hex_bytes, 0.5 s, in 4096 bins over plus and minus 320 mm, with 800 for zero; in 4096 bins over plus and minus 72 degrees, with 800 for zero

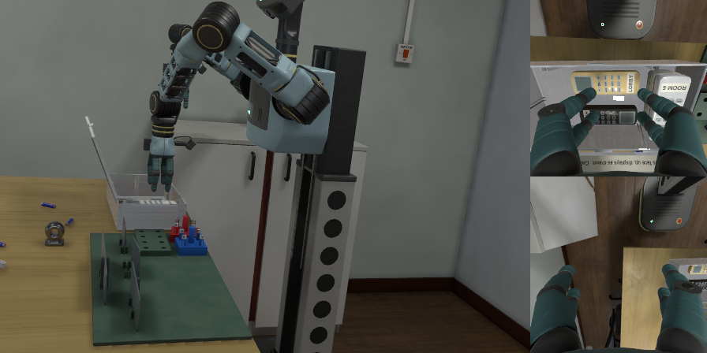R -270 254 2066, 0 100 0, 30 0 -96, 112, tips 19 -66 131, 19 66 131, -19 66 131, -19 -66 131. L -247 431 1642, -1 100 0, 31 1 -95, 54, tips 19 32 131, 19 -37 131, -19 -36 131, -19 34 131. Base. Camera 525, 2 23 97, 99 -10 0

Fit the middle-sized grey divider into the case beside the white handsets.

800800800800800800000800800800800800800800800800800800800717B337B48067F9A71D698007BB80180085C8018008548018007B0801800800800
